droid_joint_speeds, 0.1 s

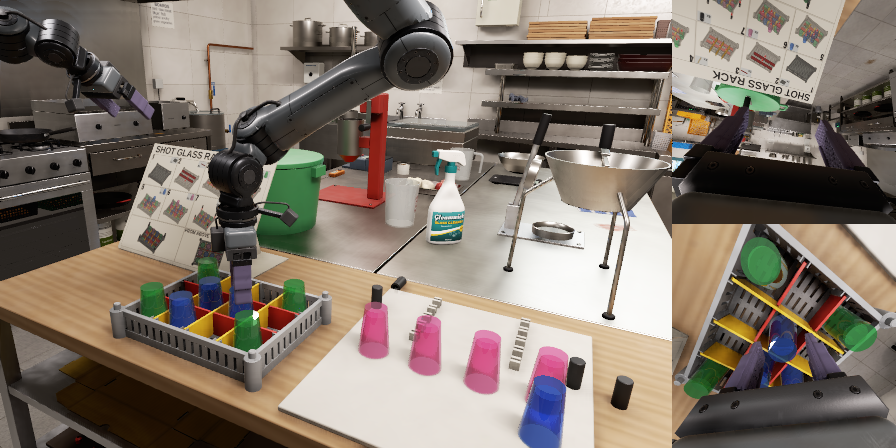R joints 50 29 -113 105 -54 -44 28, 218 -118 942, 1 0 -100, -77 -64 -1, 58. L joints -29 56 -2 138 -13 -53 66, 423 309 1216, 77 0 -64, 0 100 0, 94. Torso joints 716. Base. Camera -406 -550 1307, 88 36 -31, 38 -92 3

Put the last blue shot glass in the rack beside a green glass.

[0.17, 0.57, -0.02, 0.52, -0.12, 0.01, -0.04, 0.35, -0.01, 0.02, 0.02, 0.00, -0.02, 0.01, 0.02, 0.00, -0.001, 0.000, 0.000, 0.00]
